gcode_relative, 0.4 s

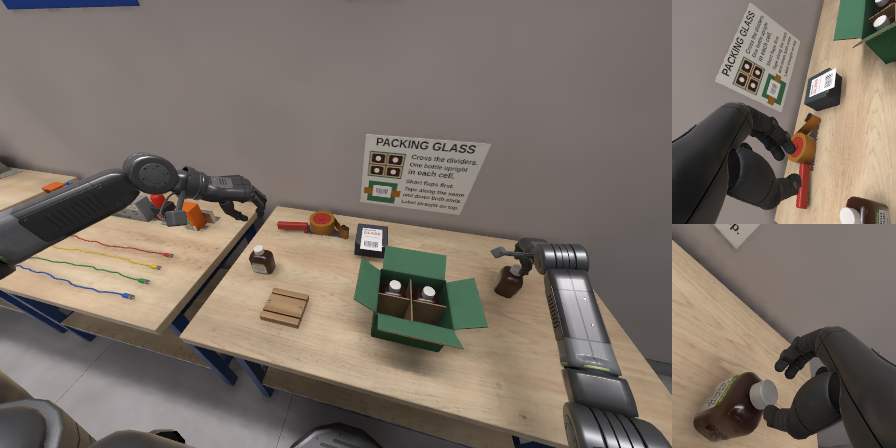R 630 -421 130, 19 -28 -94, 96 -14 23, 38, tips 15 20 125, 23 73 125, 7 73 126, -10 40 66, -21 39 60. L 472 340 301, 34 1 -94, -58 79 -20, 22, tips 15 -28 124, 23 -65 126, 6 -65 125, -10 -41 66, -21 -40 59. Base. Head 13 40. Camera 76 21 657, 74 18 -64, 23 -97 0

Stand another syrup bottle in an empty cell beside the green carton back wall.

T1 G91 G1 X1.8 Y-2.2 Z-20.0 A0.0 B0.0 C0.0 S38.7
T2 G91 G1 X0.0 Y0.0 Z0.0 A0.0 B0.0 C0.0 S21.9
